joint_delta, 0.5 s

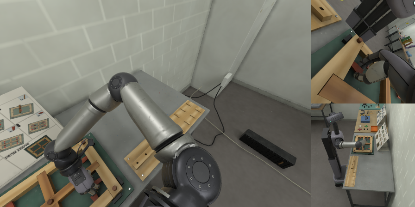R joints 106 23 54 102 -39 -67 -112, 340 -4 22, -1 1 -100, -96 28 1, 16, tips 13 23 104, 20 51 106, 5 52 105, -9 36 47. Torso joints 776. Base. Head -56 48. Camera 95 -67 589, 37 -55 -74, -83 -56 0

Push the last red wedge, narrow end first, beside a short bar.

R509483492510473458457486t502509497i499496499m500495498r500500500 B500500500
